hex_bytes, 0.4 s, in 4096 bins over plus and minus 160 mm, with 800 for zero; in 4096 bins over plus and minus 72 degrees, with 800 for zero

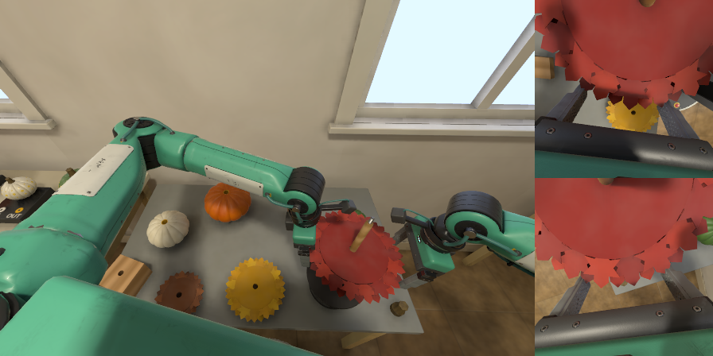R 323 525 217, -17 99 3, 21 1 98, 100. L 102 523 267, 16 99 -2, -18 1 -98, 100. Base. Camera 791, 0 72 69, 100 0 0

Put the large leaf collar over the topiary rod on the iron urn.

74F80FBFD80080080019A755808C02800800800196800800800
